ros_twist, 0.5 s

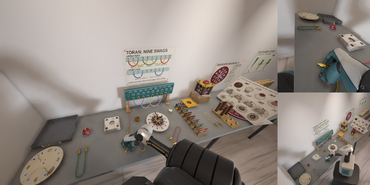R 332 -224 -5, -14 38 -91, 94 35 0, 2, tips 18 33 105, 19 57 107, 7 43 73, -10 40 64, -22 39 58. Base. Head -45 35. Camera 55 -67 717, 58 -58 -58, -71 -71 0

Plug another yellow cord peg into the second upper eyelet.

twist: {linear: {x: 0.007, y: -0.018, z: 0.057}, angular: {x: 0.03, y: 0.05, z: 0.03}}
gripper: {position: 0.000}
thumb: {thumb_x: -0.001, thumb_y: -0.006, thumb_z: 0.006}
index: {index_x: 0.000, index_y: 0.004, index_z: 0.003}
middle: {middle_x: 0.000, middle_y: 0.000, middle_z: -0.008}
ring: {ring_x: 0.000, ring_y: 0.000, ring_z: -0.009}
little: {little_x: 0.001, little_y: 0.002, little_z: -0.008}
cmd_vel: {linear: {x: 0.000, y: 0.000}, angular: {z: 0.000}}
head: {pan: 0.00, tilt: 0.00}
